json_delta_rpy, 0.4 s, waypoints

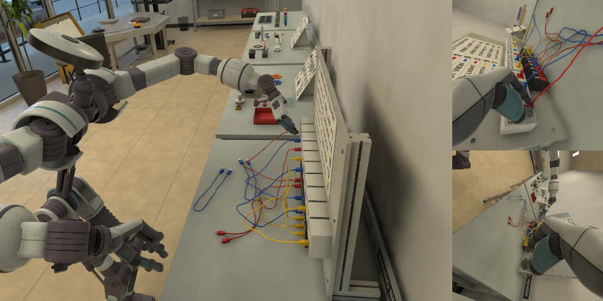R 535 -566 1143, 64 4 -76, 1 100 6, 8, tips 21 38 153, 23 79 155, 8 54 93. L 894 356 1038, 63 -2 -78, -4 100 -6, 1, tips 21 -42 153, 25 -71 154, 9 -56 78. Base. Camera 836 -1181 1830, -15 85 -50, 99 14 -6

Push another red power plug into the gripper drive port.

{"right": {"position": {"x": 0.3, "y": 0.0, "z": -0.1}, "thumb": {"thumb_x": 0.1, "thumb_y": -0.2, "thumb_z": 0.0}, "index": {"index_x": 0.1, "index_y": -0.1, "index_z": 0.0}, "middle": {"middle_x": -0.1, "middle_y": 0.2, "middle_z": -0.4}}, "left": {"position": {"x": 4.8, "y": -0.6, "z": -1.1}, "grip": 0.00, "thumb": {"thumb_x": 2.8, "thumb_y": -22.1, "thumb_z": -7.0}, "index": {"index_x": 3.2, "index_y": 20.1, "index_z": -8.1}, "middle": {"middle_x": 0.0, "middle_y": 0.3, "middle_z": 0.3}}, "base": {"forward": 0.0, "left": 0.1, "turn_left": 0.0}}
